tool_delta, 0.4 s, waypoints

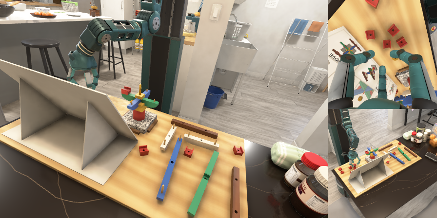R -285 332 613, -1 100 -3, 100 1 9, 44, tips 0 -30 153, 26 15 152, -27 15 153. Base. Camera 444, 6 54 84, 99 -12 0

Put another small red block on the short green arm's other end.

R515444551499503494501t500500500i500500500m500500500
